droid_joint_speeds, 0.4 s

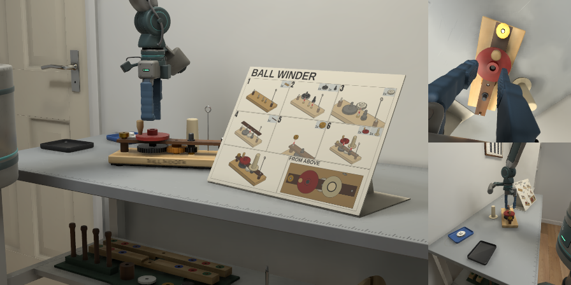R joints 26 47 107 0 26 45, 502 -230 128, -1 0 -100, 94 33 -1, 42. Torso joints 327. Base. Camera -915 -1293 367, 84 52 -18, 52 -85 -1

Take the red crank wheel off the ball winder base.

[0.00, 0.15, -0.03, 0.00, -0.11, 0.00, 0.53, 0.000, 0.000, 0.000, 0.000]
